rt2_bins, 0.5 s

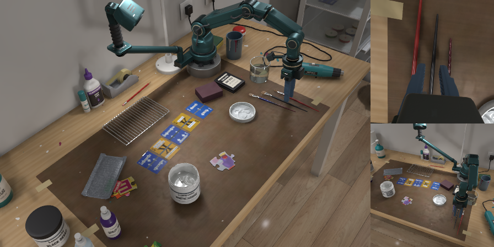R 399 22 37, 7 0 -100, 3 -100 0, 21. Camera 826 -942 938, -50 49 -71, 74 67 -7

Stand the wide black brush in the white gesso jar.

0 127 127 123 128 128 130 188
